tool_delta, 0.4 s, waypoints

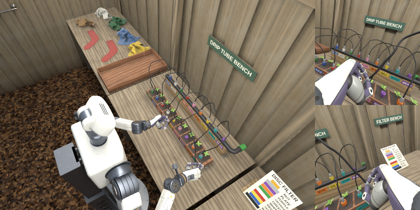R 220 1185 458, 28 53 80, 96 -24 -17, 1, tips 17 35 105, 18 57 108, 6 45 62, -10 43 56, -22 42 51. L 64 1184 726, 84 52 -16, -33 24 -91, 1, tips 18 -35 106, 18 -56 108, 7 -45 62, -11 -43 55, -23 -42 51. Base. Camera 2204, -1 80 60, 100 1 0

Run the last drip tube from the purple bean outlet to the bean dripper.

R499501499500500500499t501511494i503487491m500500500r500500500l500500500 L501501501500500500499t501488494i503513492m500500499r501500500l501500499 B500500500
